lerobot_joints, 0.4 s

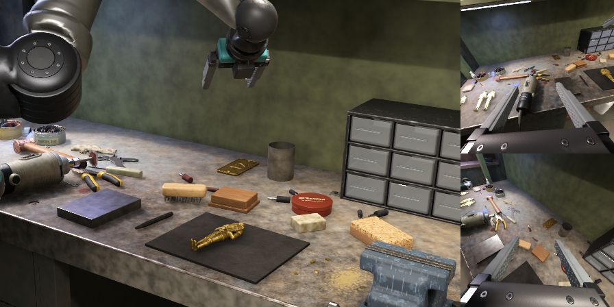R joints 137 15 96 116 98 88 -132, 301 -507 1133, 80 -2 -60, -1 -100 2, 76. L joints 64 61 -71 143 38 -39 -136, 382 -2 1086, 57 -74 -36, -79 -61 -3, 80. Torso joints 260. Camera -899 -210 1383, 92 -23 -30, -24 -97 3
{"right_j1.pos": 137.5, "right_j2.pos": 15.4, "right_j3.pos": 95.6, "right_j4.pos": 116.2, "right_j5.pos": 97.6, "right_j6.pos": 87.9, "right_j7.pos": -132.3, "right_grip.pos": 95, "left_j1.pos": 64.1, "left_j2.pos": 61.3, "left_j3.pos": -70.6, "left_j4.pos": 142.7, "left_j5.pos": 37.9, "left_j6.pos": -38.6, "left_j7.pos": -136.4, "left_grip.pos": 100, "t1.pos": 260.3}

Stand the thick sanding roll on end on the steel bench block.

{"right_j1.pos": 125.8, "right_j2.pos": 16.2, "right_j3.pos": 110.6, "right_j4.pos": 102.6, "right_j5.pos": 102.1, "right_j6.pos": 79.8, "right_j7.pos": -128.4, "right_grip.pos": 64, "left_j1.pos": 64.1, "left_j2.pos": 61.4, "left_j3.pos": -70.6, "left_j4.pos": 142.7, "left_j5.pos": 38.0, "left_j6.pos": -38.6, "left_j7.pos": -136.5, "left_grip.pos": 100, "t1.pos": 260.0}
